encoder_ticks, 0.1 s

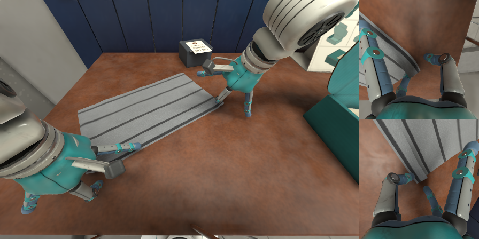R joints 88 40 -115 112 50 -43 150, 428 -127 51, 31 16 -94, 75 -65 13, 30, tips 0 -22 123, 94 0 111, 0 22 123, -90 0 114. L joints 79 36 -118 137 -133 67 -16, 215 174 27, 5 5 -100, -81 -59 -7, 30, tips 0 22 123, 96 0 109, 0 -22 123, -96 0 109. Torso joints 501. Base. Head 0 52. Camera 151 0 288, 62 0 -79, 0 -100 0
3054,2507,736,3317,2616,1554,3759,30,0,-22,123,94,0,111,0,22,123,-90,0,114,2950,2463,704,3603,540,2813,1864,30,0,22,123,96,0,109,0,-22,123,-96,0,109,501,0,0,2048,2049,2639

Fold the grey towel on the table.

3070,2504,735,3315,2654,1555,3740,30,0,-22,123,97,0,108,0,22,123,-94,0,110,2946,2471,705,3603,540,2796,1855,30,0,22,123,97,0,108,0,-22,123,-96,0,109,501,0,0,2048,2049,2638
